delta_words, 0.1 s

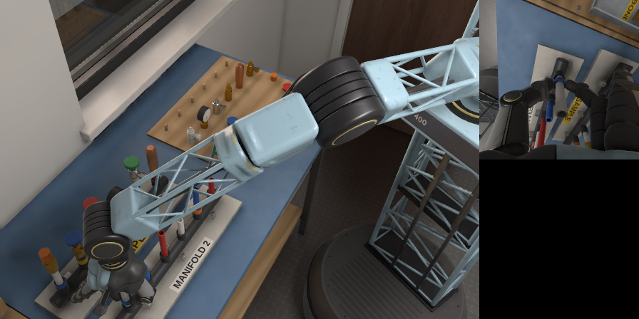R -228 1042 496, -3 100 2, -97 -3 24, 19, tips 0 -22 175, 30 106 172, 0 21 178, -30 95 176. Base. Camera 1154, 2 75 66, 100 -2 0

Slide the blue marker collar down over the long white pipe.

R down 13 tipaway 0 close 15t500509497i500501499m500486495r500500500
